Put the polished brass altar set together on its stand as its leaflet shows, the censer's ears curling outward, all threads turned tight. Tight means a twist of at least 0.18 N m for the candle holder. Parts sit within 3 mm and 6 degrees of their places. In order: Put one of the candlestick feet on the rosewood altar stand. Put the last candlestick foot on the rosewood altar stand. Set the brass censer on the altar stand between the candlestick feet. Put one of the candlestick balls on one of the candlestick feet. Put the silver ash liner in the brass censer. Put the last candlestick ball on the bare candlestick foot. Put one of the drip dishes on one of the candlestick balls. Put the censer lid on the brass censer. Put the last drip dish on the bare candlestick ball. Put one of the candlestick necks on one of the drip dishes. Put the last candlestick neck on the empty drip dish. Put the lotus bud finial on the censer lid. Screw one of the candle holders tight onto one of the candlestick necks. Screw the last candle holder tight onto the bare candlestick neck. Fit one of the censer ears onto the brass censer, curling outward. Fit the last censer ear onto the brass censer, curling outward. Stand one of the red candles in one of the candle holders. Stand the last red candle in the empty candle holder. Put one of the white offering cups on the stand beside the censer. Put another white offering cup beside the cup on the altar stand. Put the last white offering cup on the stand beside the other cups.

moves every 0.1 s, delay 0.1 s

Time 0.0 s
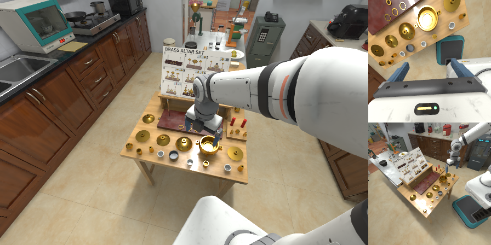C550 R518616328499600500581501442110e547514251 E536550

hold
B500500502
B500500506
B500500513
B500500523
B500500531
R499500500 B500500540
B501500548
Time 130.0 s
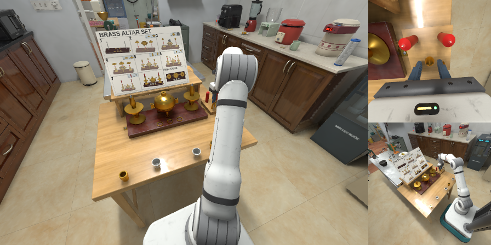C543 R550625428500600500593500536040e535541340 E477543

R500509500
hold
hold
R500499500500500500460
R500500500
hold
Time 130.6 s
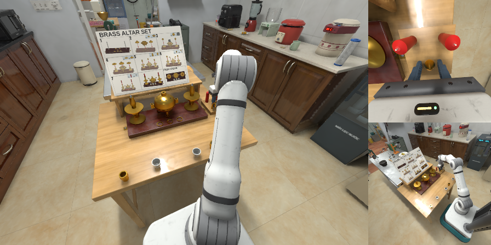C543 R550629429500600500593500536036e535542341 E477543

hold
hold
hold
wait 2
R500490500
R500480499
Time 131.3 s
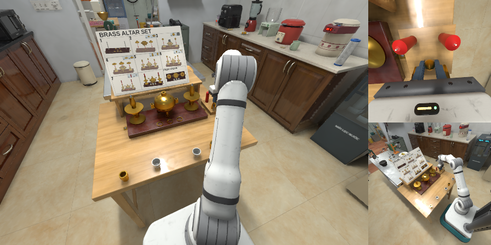C543 R550628428500600500593500536026e535542341 E477543

R497470498
R492464495
R480462488
R469464481
R460469476
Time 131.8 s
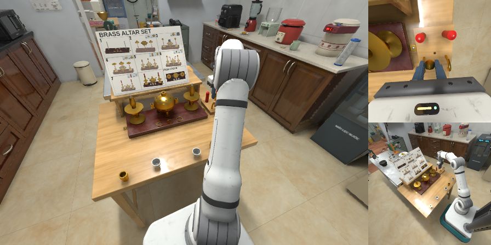C543 R542609423500600501593500536026e531534332 E477543

R456475474
R453479475
R452481478
R450482482
R448482487500500501500
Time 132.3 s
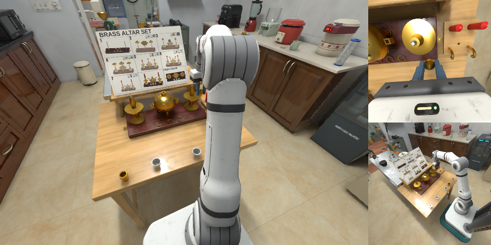C543 R517598411500600501593500536026e521526319 E477543

R447481492
R447481496
R447482500
R447484503
R450487504
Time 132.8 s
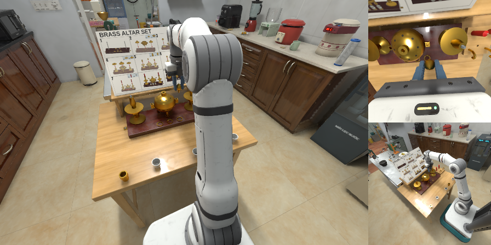C543 R491589409499600501593500536026e514526317 E477543

R455492503
R470500502
R484507501
R495506500
hold
